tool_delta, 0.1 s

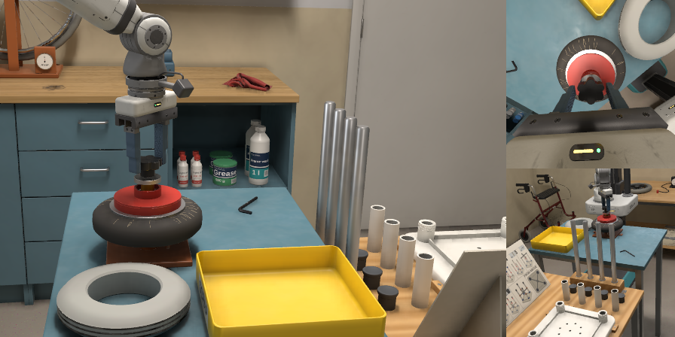R -173 360 1155, 1 100 0, -54 1 -84, 58. Base. Camera 534, 1 30 95, 100 -4 0

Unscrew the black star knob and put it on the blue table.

R499500500500499562500
